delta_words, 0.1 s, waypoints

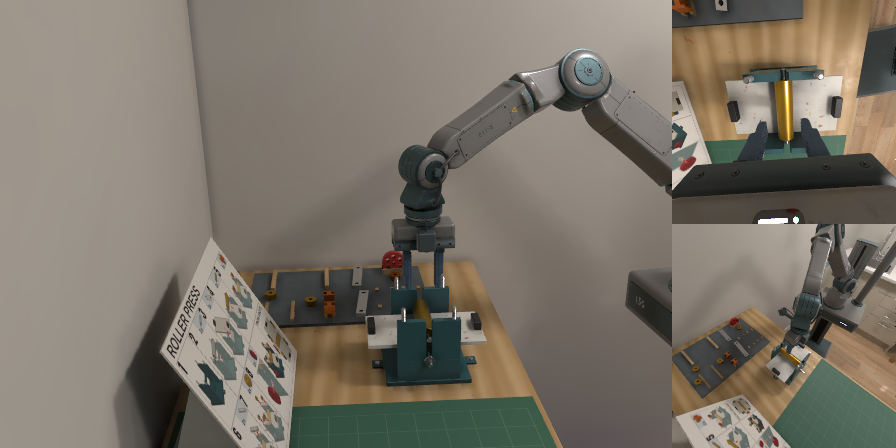R 140 576 1202, 0 100 -1, 100 0 5, 44. Base. Camera 753, -1 35 94, 100 4 0

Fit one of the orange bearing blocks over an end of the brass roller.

R left 9 up 18 away 12 tipaway 2 ccw 4 close 3 B500500500
